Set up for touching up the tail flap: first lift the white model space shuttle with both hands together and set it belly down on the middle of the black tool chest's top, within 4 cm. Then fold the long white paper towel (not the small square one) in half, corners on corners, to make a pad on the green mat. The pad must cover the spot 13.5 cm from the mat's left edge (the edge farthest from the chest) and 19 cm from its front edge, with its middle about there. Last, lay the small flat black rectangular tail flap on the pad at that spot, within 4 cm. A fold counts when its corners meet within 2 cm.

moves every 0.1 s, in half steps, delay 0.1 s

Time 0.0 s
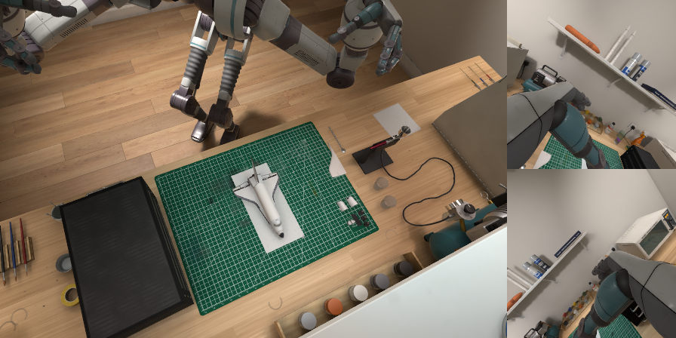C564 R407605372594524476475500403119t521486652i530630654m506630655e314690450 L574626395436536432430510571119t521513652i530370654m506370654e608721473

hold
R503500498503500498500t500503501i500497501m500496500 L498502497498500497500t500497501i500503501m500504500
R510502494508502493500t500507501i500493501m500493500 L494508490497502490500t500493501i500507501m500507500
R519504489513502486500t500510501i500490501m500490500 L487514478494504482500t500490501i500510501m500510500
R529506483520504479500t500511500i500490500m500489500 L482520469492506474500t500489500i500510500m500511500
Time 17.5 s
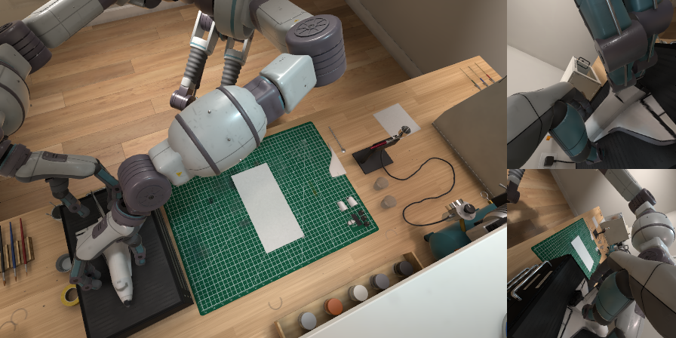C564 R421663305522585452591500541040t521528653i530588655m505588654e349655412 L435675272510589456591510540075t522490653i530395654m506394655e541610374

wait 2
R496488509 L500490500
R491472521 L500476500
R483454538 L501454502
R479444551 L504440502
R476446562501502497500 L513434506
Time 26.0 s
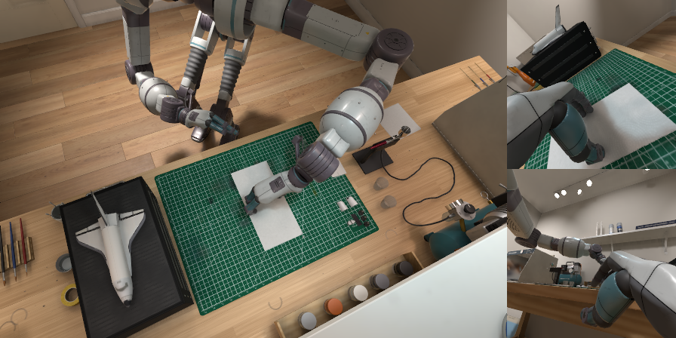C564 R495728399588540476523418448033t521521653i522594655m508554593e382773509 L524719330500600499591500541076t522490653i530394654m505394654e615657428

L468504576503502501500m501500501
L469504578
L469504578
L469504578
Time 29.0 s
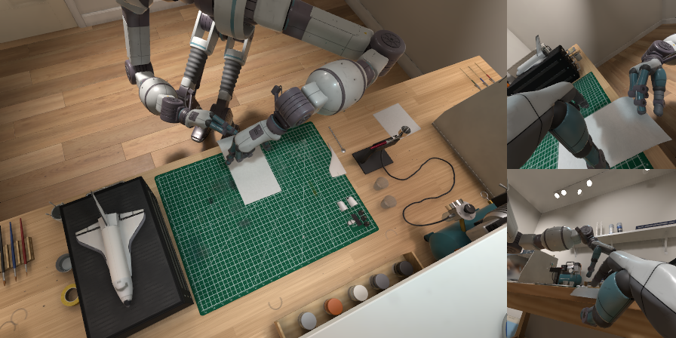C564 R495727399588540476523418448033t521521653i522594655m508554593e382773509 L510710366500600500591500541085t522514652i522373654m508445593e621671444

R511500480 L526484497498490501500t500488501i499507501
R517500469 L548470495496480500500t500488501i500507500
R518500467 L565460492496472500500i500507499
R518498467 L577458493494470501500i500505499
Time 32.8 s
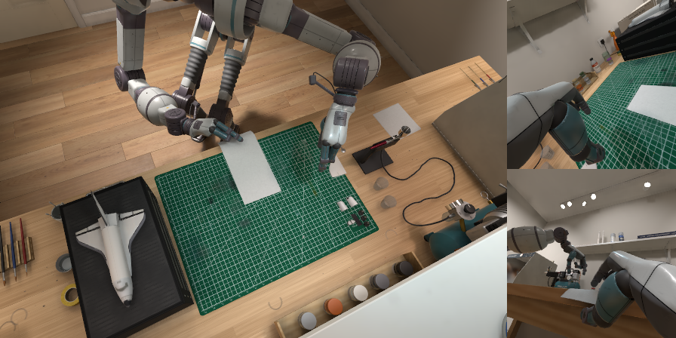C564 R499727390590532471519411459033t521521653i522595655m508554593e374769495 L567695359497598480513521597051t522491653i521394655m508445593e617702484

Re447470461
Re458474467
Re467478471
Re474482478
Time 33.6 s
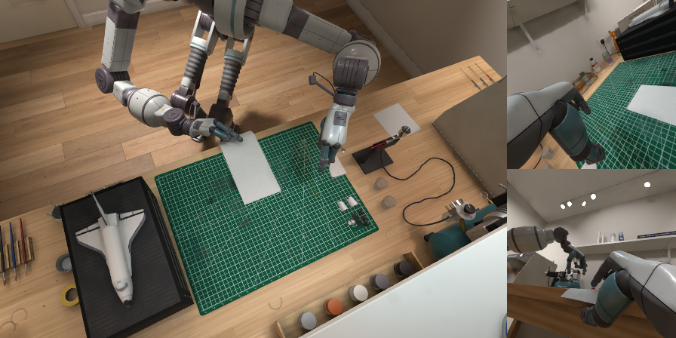C564 R499727390590532472519411459033t521521653i522595655m508554593e360761484 L567695359497598480513521597051t522491653i521394655m508445593e617702484

R498492501t500503500i500495500
R498482504t500505500i500494500
R498476504i500494500
R498474504t500504500i501494500
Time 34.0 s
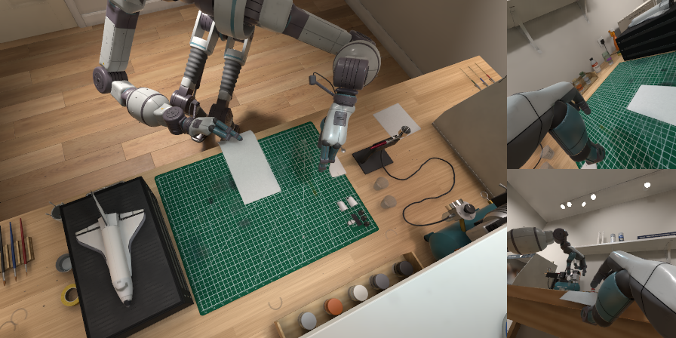C564 R499725391590532472519411459027t521524653i522590655m508554593e358760482 L567695359497598480513521597051t522491653i521394655m508445593e617702484

R498474501t500504500i501494500
R498472501t500504500i501494500
R499480503t500504500i500494500
R499490503t500504500i500494500
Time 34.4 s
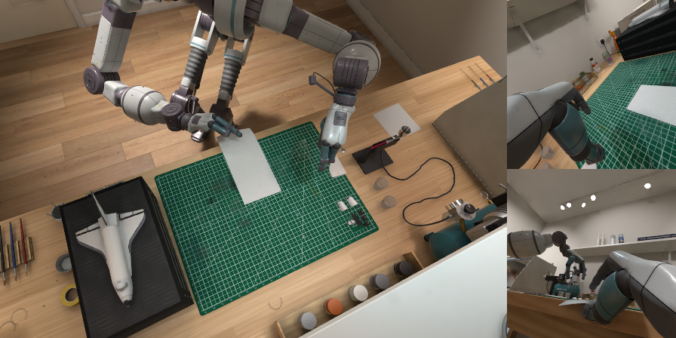C564 R499719391590532472519411459019t522529653i523583655m508554593e352754476 L567695359497598480513521597051t522491653i521394655m508445593e617702484

R499498503t500504500i501494500
R499502503t500505500i501494500
R498504504t500505500i501494500
R498506504t499505500i500494500
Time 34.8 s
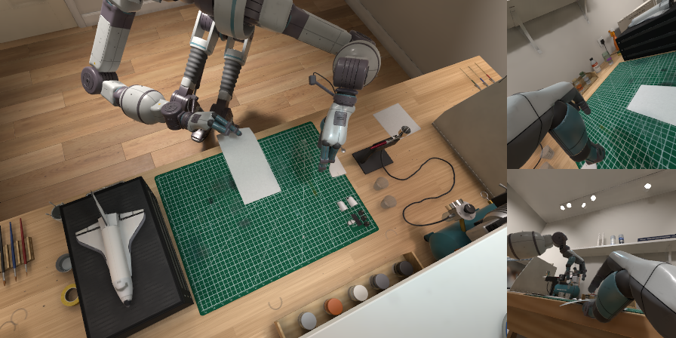C564 R499719392590532472519411459011t522534653i524576655m508554593e351753474 L567695359497598480513521597051t522491653i521394655m508445593e617702484

R499506503t499505500i500494500
R499506503t500505500i501494500
R499504503t500505500i501494500
R499504503t500505500i501494499
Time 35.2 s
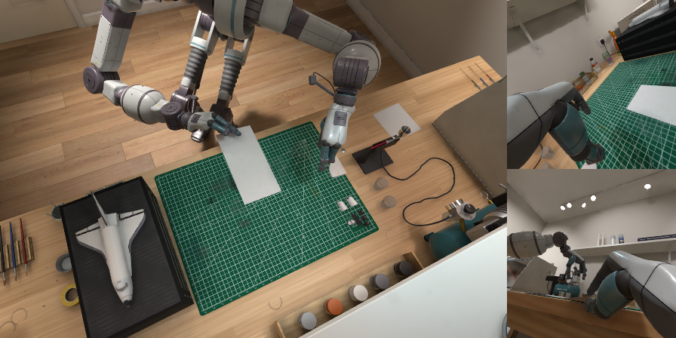C564 R498720392590532472519411459001t521540653i525569656m508554593e352754476 L567695359497598480513521597051t522491653i521394655m508445593e617702484

R499506503t500505500i501493499
R499506503t500505500
Rt500505500
R498500501t500506499
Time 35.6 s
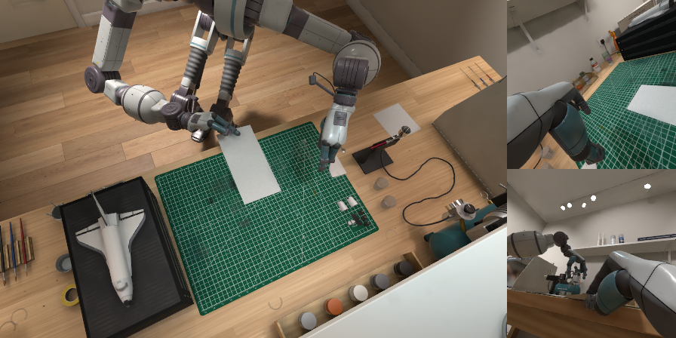C564 R498721393590532472519411459000t521544654i526563655m508554593e352755478 L567695359497598480513521597051t522491653i521394655m508445593e617702484

Rt500507499
Rt500505498i500495498
Rt500508497i501491497m500500497
Rt501510497i502490497m501499496
Rm501500496
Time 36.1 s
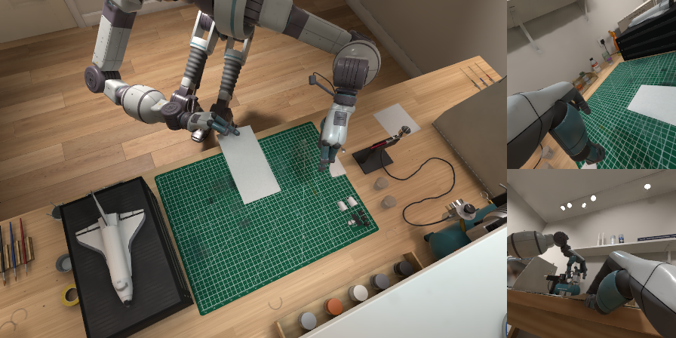C564 R498721393590532472519411459000t521545654i525562654m508554592e352755479 L567695359497598480513521597051t522491653i521394655m508445593e617702484

Rm500500496
Ri501491497m500500496
R502496496m500500496
R507484484505502501500m500500496
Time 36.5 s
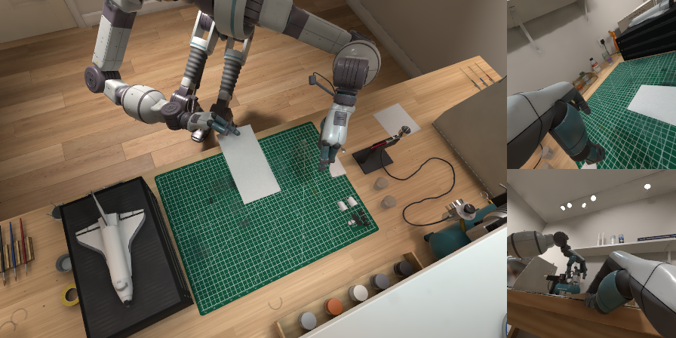C564 R498721393590532472519411459000t522546654i526563655m509554586e352755479 L567695359497598480513521597051t522491653i521394655m508445593e617702484

R513472471509502504500m500500496
R516464463512504505500m500500496
R517462462513504506500m500501497e465396379
R519458461516502507500m500501498
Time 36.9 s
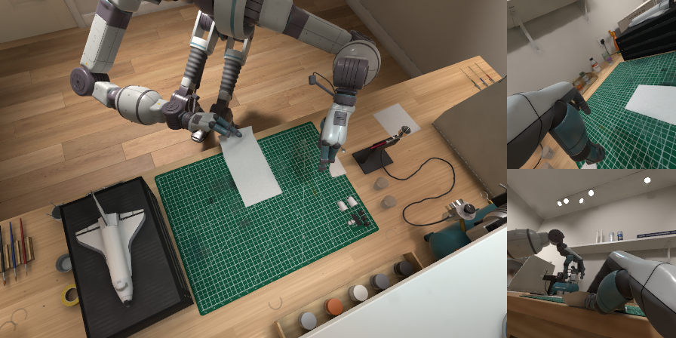C564 R500717388589535472520413454000t522546654i525563655m509554581e345742462 L567695359497598480513521597051t522491653i521394655m508445593e617702484

R520452458517502509500m500502498
R520446451518502508500m500501499
R522444450521502509500
R519444450522502510500
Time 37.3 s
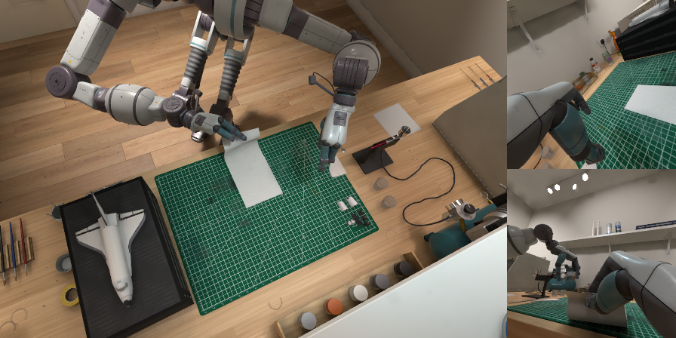C564 R504707380587542475523420444000t522546654i525563655m509556579e342720439 L567695359497598480513521597051t522491653i521394655m508445593e617703484

R518440448526500513500e506328406
R519436445526500513500e514316416
R523434440529500513500
R524440438530502515500
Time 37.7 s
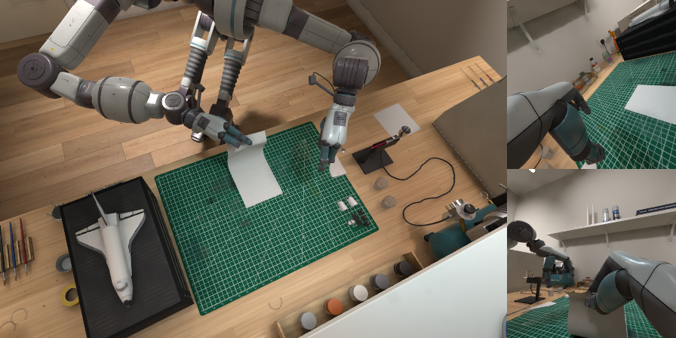C564 R508696370584552484528433431000t522546654i525563655m509556579e344688420 L567695359497598480513521597051t522491653i521394655m508445593e617703484

R524454438531500514500
R523480440534500515500
R521510441534502515500
R519536445531502514500
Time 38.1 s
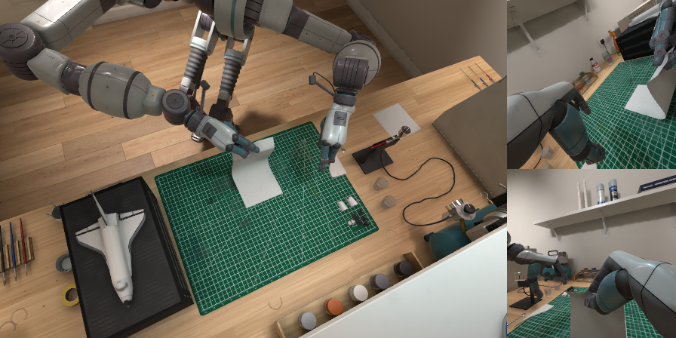C564 R513688358579562497534453418000t522546654i525563655m509556579e352653410 L567695359497598480513521597051t522491653i521394655m508445593e617703484

R519556452529500513500
R515566454529500513500
R515564459527500514500
R514556464526502513500
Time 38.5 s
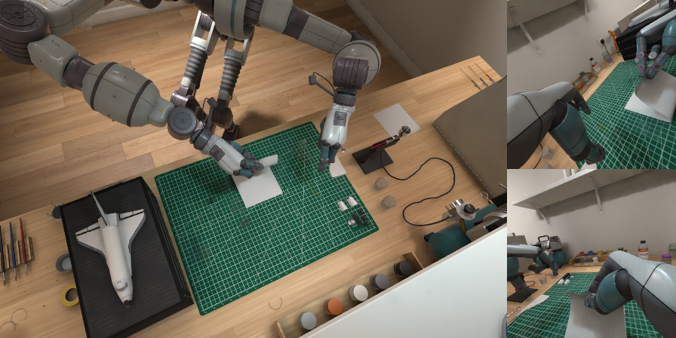C564 R517699348573568512537476410000t522546654i525563655m509556579e367634406 L567695359497598480513520597051t522491653i521394655m508445593e617703484

R512544472520502511500
R509538476514502508500
R508536477508500507500
R508538477507500505500
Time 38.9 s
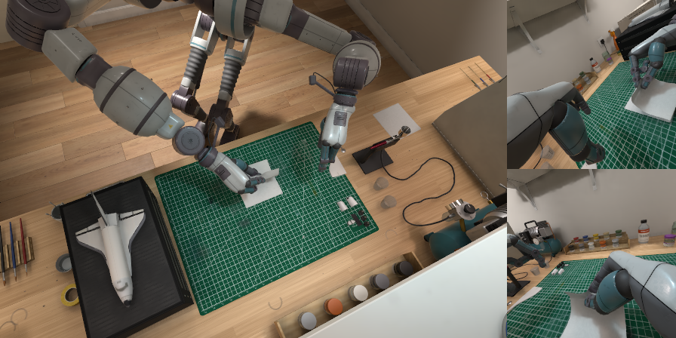C564 R519709342568570522538492408000t522546654i525563655m509556579e383623404 L567695359497598480513521597051t522491653i521394655m508445593e617703484

R509536479507500505500
R508534482507502505500
R506524487505502504500e529504495
R503512494e512504497
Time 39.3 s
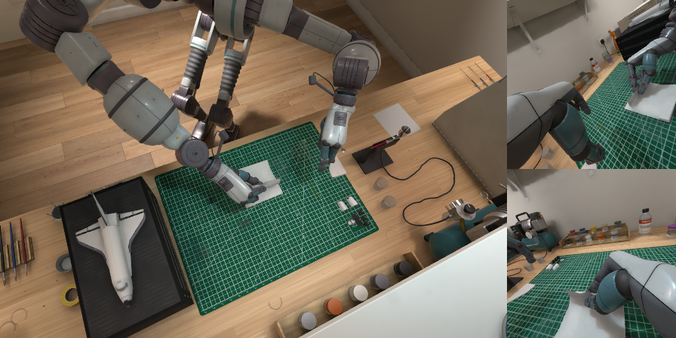C564 R520716338566571526538499407000t522546654i525563655m509556579e393622403 L567695359497598480513521597051t522491653i521394655m508445593e617703484

R499504498500500500500e503504498
Re500500500
hold
hold
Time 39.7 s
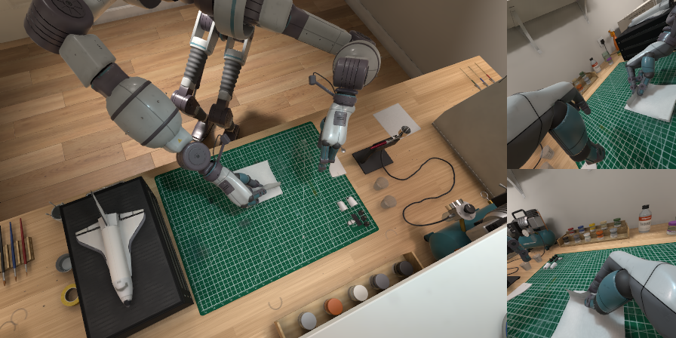C564 R521718337566571526538500407000t522546654i525563655m509556579e395622402 L567695359497598480513521597051t522491653i521394655m508445593e617703484

Rt500509497i501492497m500500501
R500500500t500503498i500500499m500499505 L500500500
Rt500497499i498513502m500499510
Rt500495500i498515502m500501509
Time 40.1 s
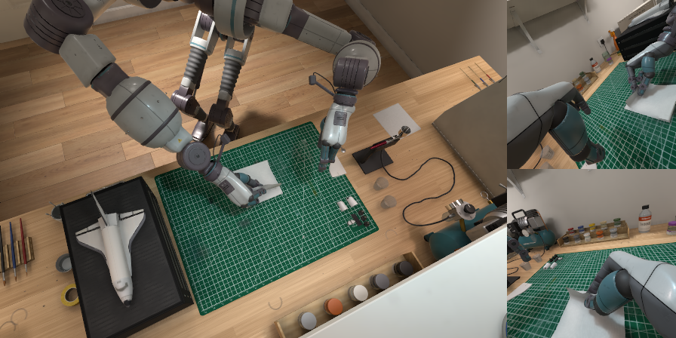C564 R521718337566571526538500407000t522544654i525562654m509555582e395622402 L567695359497598480513521597051t522491653i521394655m508445593e617703484

Rt500495500i498518501m500501508
Rt500496500i498513500m500499505
Rt500499500i499507499
Ri500499499
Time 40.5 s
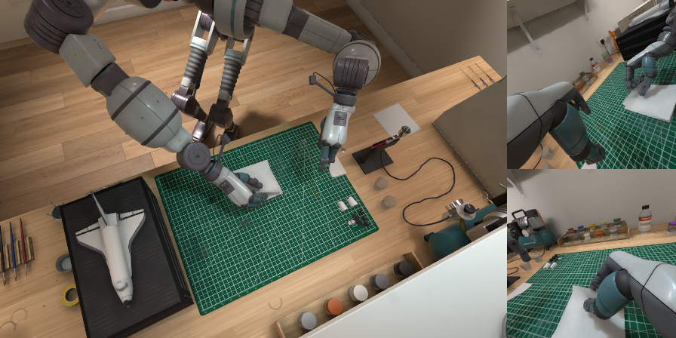C564 R521718337566571526538500407007t521539653i523579656m509555592e395622402 L567695359497598480513521597051t522491653i521394655m508445593e617703484

hold
hold
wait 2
Rt500498500i500502500
Rt500494500i499506500
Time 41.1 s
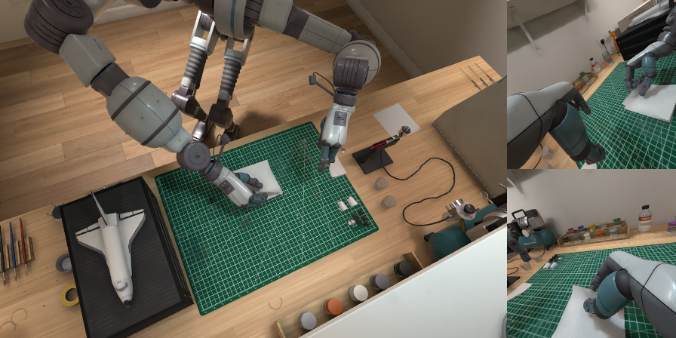C564 R521718337566571526538500407005t521540653i523577655m509554593e395622402 L567695359497598480513521597051t522491653i521394655m508445593e617703484

Rt500491500i499509500
Rt500489500i499510500
Rt500489500i499511500
Rt500489500i499511500
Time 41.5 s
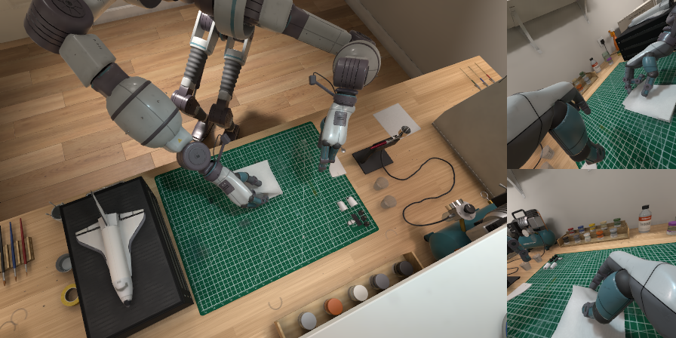C564 R521718337566571526538500407021t521529653i522587655m509554593e395622402 L567695359497598480513521597051t522491653i521394655m508445593e617703484

hold
hold
hold
hold
hold
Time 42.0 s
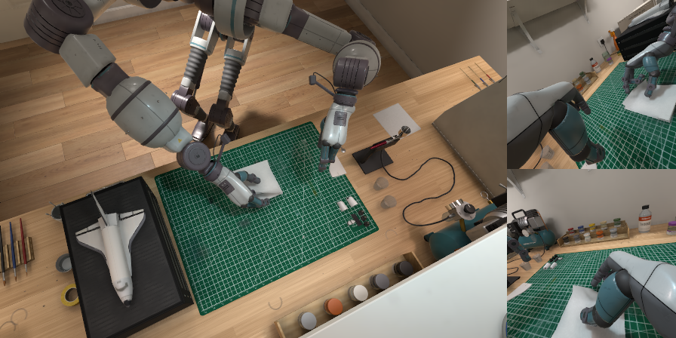C564 R521718337566571526538500407034t521520653i522596655m509554593e395622402 L567695359497598480513521597051t522491653i521394655m508445593e617703484

hold
R502492499 L495500499
R502476499e503482505 L479502496502496499500
R501460497e506466510 L465504492504494500500
R497450499e506454515 L455506489505492501500
R491446508e497450518 L451504487505490501500
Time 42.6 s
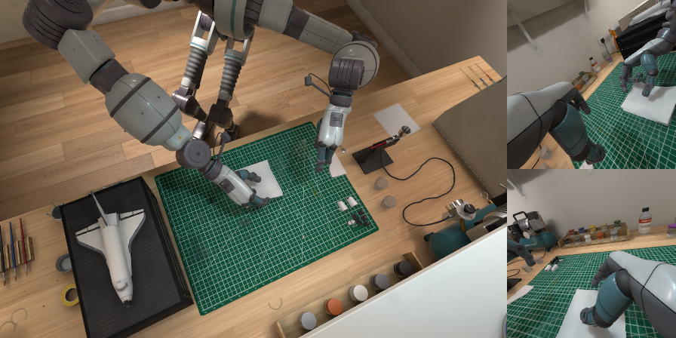C564 R521714337566571526538500407034t521520653i522596655m509554593e395619403 L564695358498598481511519598051t522491653i521394655m508445593e618701481

R482448520e482452520 L449506488507490500500
R467452535e461452525 L449504488507490500500
R450454554e439452531 L447504489507492500500
R436454569e418452538 L448506491506492499500
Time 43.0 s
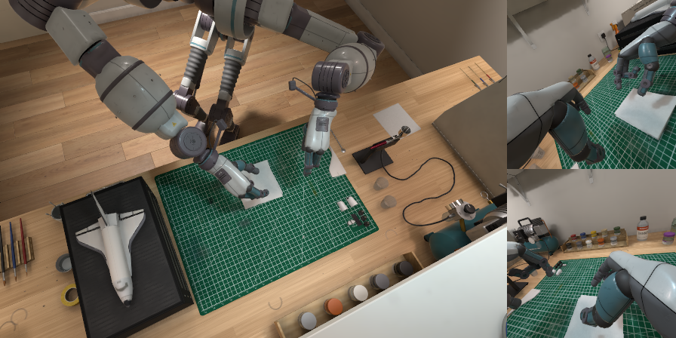C564 R517703340565571526537500407034t521520653i522596655m509554593e392609408 L554697355498599485504515599051t522491653i521394655m508445593e620694472

R431452577e412454544 L449504488504490500500
R428452579 L449504488505490501500
R428458579 L451506487507490500500
R424458576499498503500 L451510487509490499500
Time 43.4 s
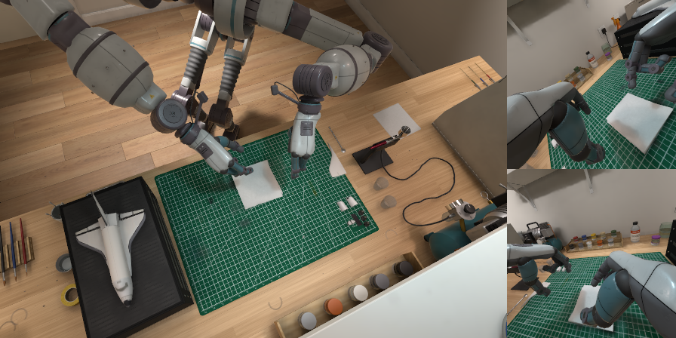C564 R504694355566571525537499407034t521520653i522596655m509554593e374600416 L543698353499599489497511599051t522491653i521394655m508445593e622685460

R422460577496498505500 L451514487509488499500
R421460578489498509500 L454516488506488499500
R420462577485500511500 L455518487504492500500
R421464571484500512500 L458520487504496500500
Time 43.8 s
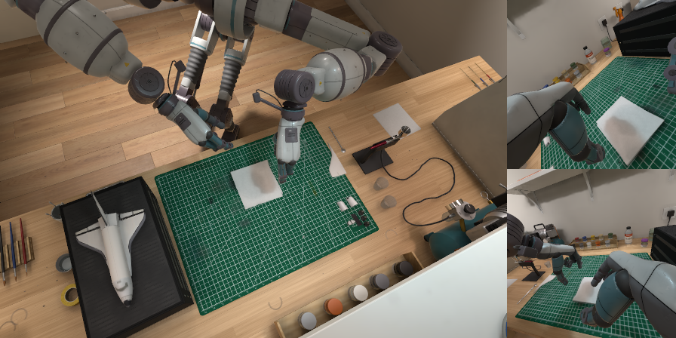C564 R488686371564574522537496407034t521520653i522596655m509554593e357591430 L533700351500600495489505599051t522491653i521394655m508445593e621674447

R429470564484500512500 L465522488503496501500
R435474556486500512500e446468575 L470524488502496499500
R435476556486500512500e431492572 L470528488502496499500
R431474561486500512500e411512577 L469532486502496499500
